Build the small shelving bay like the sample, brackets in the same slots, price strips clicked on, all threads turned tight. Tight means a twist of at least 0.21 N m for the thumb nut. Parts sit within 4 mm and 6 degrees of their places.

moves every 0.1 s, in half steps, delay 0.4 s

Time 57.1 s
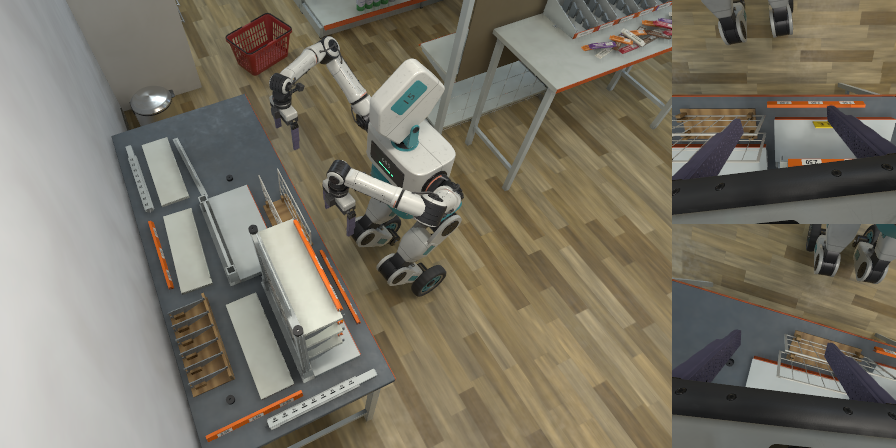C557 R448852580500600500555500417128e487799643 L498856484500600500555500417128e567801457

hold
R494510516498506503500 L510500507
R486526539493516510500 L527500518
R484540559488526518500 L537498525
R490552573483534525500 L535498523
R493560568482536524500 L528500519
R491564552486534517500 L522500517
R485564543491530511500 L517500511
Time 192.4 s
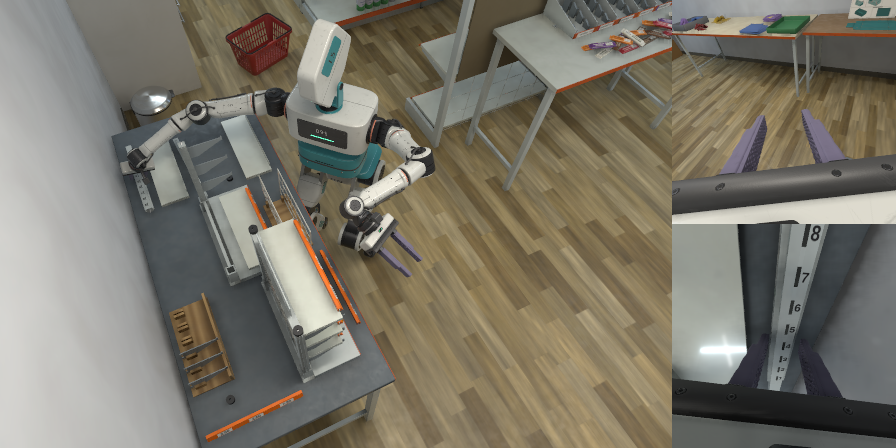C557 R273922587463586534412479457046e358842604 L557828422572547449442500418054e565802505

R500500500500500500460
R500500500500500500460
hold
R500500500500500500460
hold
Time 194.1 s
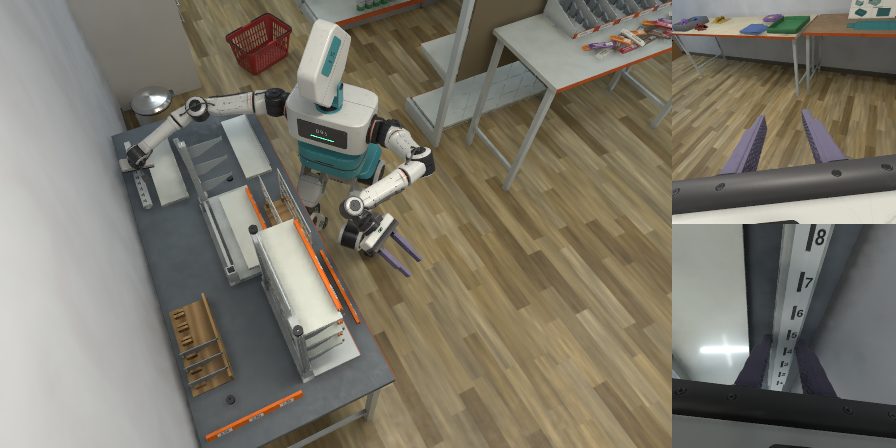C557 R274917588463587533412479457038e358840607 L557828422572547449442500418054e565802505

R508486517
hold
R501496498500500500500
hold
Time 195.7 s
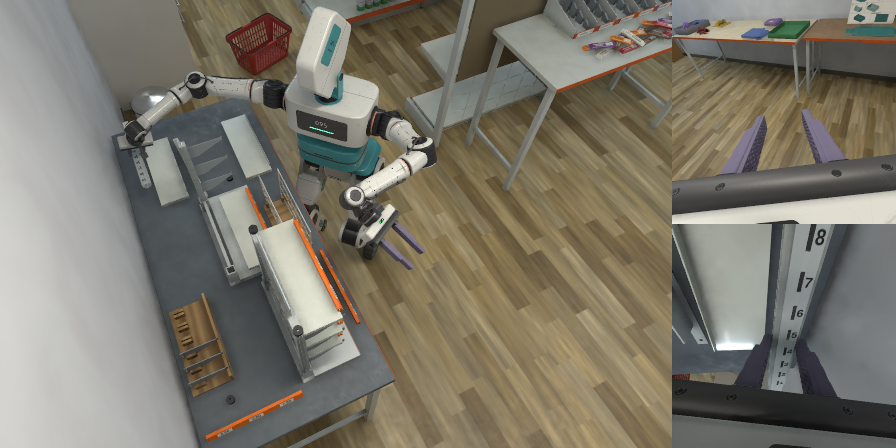C557 R278895598463587533412479457038e358825625 L556814422572547449442500418054e565791505

R501458498e500460500 L501462498e500462500
R500460500e500460500 L500462500e500462500
R500460500e500462500 L500464500e500462500
R500458500e500462500 L500462500e500462500
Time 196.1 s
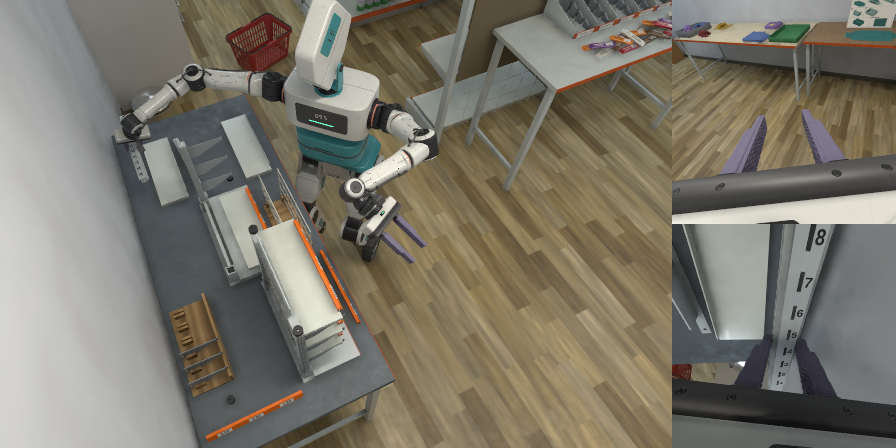C557 R278886598463587533412479457038e358816625 L556805422572547449442500418054e565781505

R503460499e500462500 L502464501e500462500
R501464498e500462500 L502468501e501464498
R500472500e499464497 L501476498e504466498
Re499478497 L501490498
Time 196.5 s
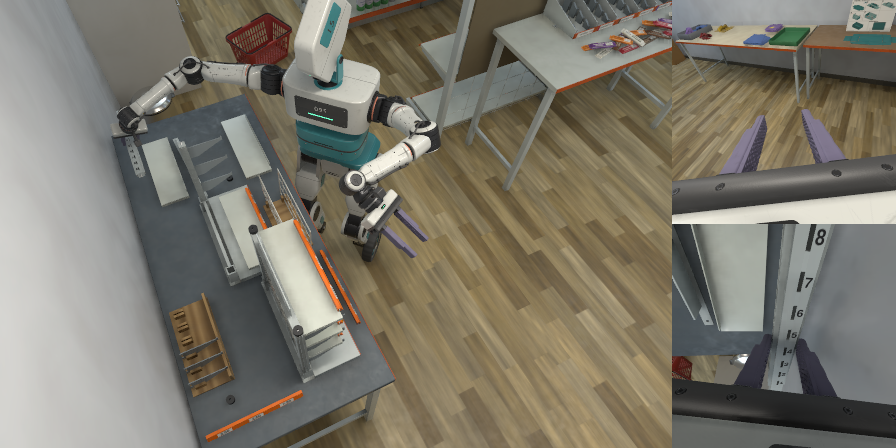C557 R278877598463587533412479457038e358807625 L556796422572547449442500418054e565773505

hold
hold
R501494498
hold
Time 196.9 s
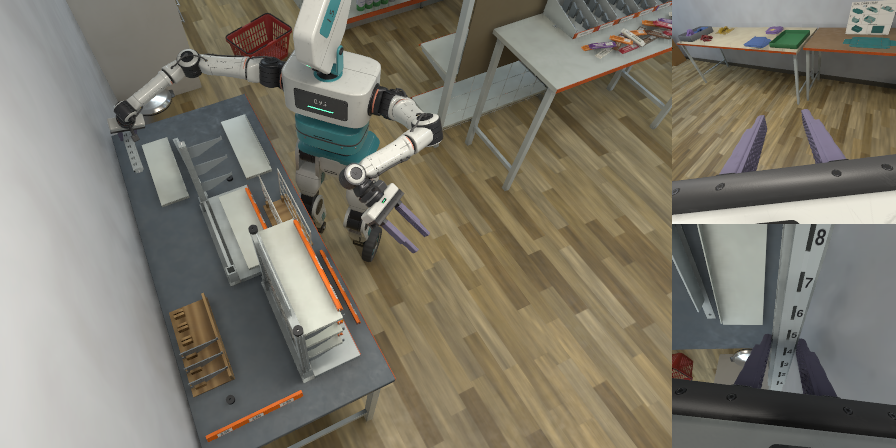C557 R278871598463587533412479457038e358799625 L556790422572547449442500418054e565765505

R502496497 L502498501
R517494478499502502500
R540492452495504504500
R551490428494504506500
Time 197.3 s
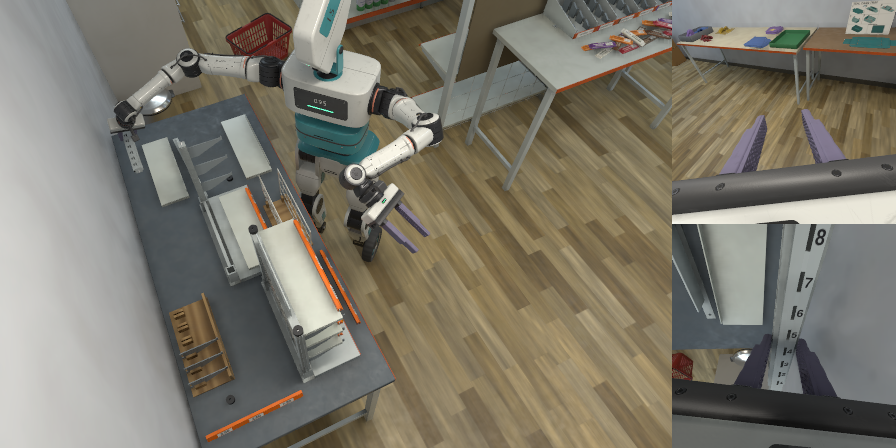C557 R278871598463587533412479457038e358798625 L556790422572547449442500418054e565764504

R554488416491506506500
R553486408487508508500
R548484407484510509500
R545482405483512510500
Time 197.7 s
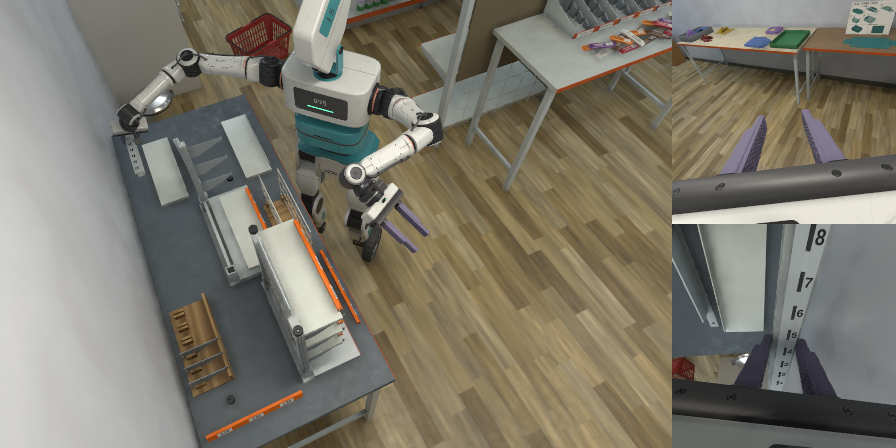C557 R283870591462587532412476459038e358798625 L556790422572547449442500418054e565764505

R544482402479514513500
R544482402477514513500e501484462
R545480405474516514500
R551478406473518515500
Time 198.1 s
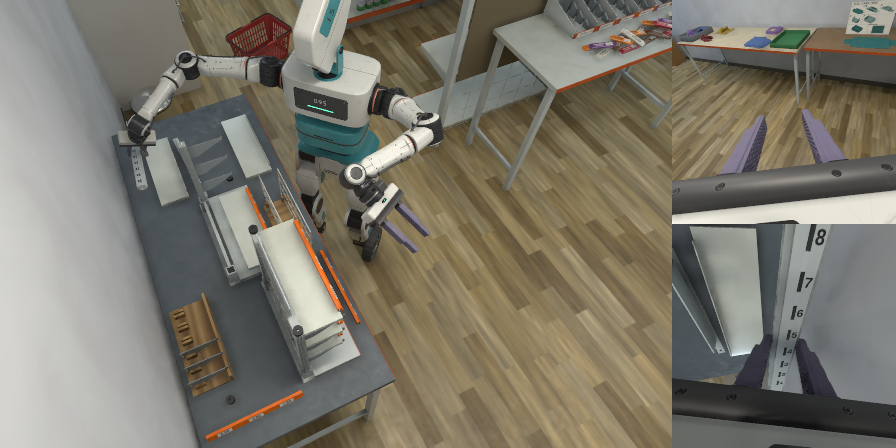C557 R294868571458587526411467469038e358797620 L557790422572547449442500418054e565764505

R554478409471518514500
R557476411468518515500
R562476414468518515500
R566478419468518515500
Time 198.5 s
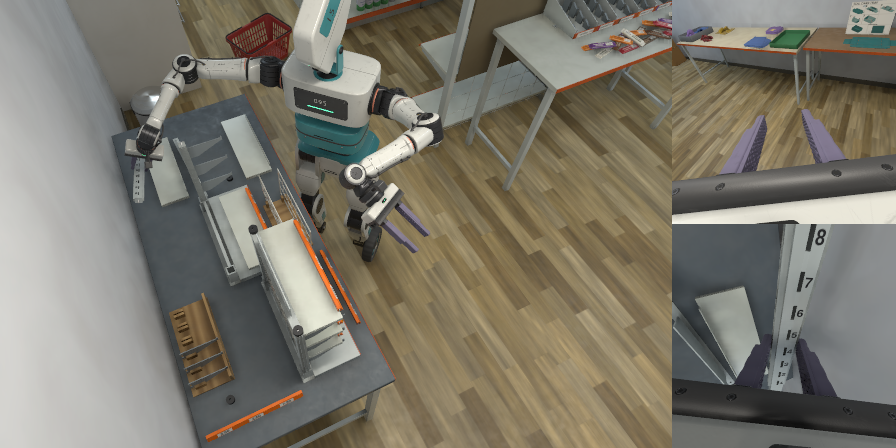C557 R304864550452586516412454487038e358794611 L557790422572547449442500418054e565764505

R570478422467520514500e508492462
R572478425465520513500e511488459
R575478428465518513500e513490456
R577480432466516511500e515492452
